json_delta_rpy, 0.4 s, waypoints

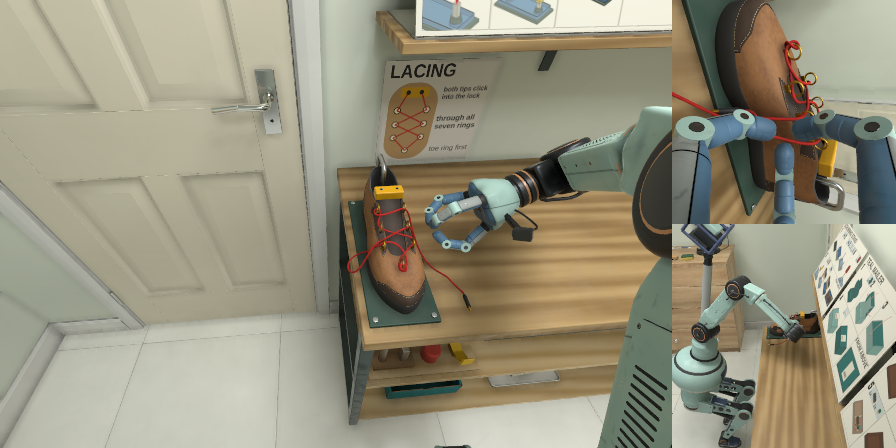R 449 2 910, -10 90 -42, 57 40 72, 17, tips 0 -16 133, 14 8 132, -14 8 132. Base. Head -5 46. Camera 92 203 1305, 70 -6 -72, -8 -100 0

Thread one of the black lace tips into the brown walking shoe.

{"arm": {"position": {"x": -1.7, "y": 34.7, "z": -18.0}, "rotation": {"roll": 0.0, "pitch": 0.5, "yaw": 0.0}, "thumb": {"thumb_x": 0.0, "thumb_y": 0.7, "thumb_z": 0.0}, "index": {"index_x": 0.0, "index_y": 0.0, "index_z": -0.1}, "middle": {"middle_x": -0.4, "middle_y": -0.5, "middle_z": 0.3}}, "base": {"forward": 0.1, "left": 0.0, "turn_left": 0.0}, "head": {"pan": -0.1, "tilt": 0.0}}
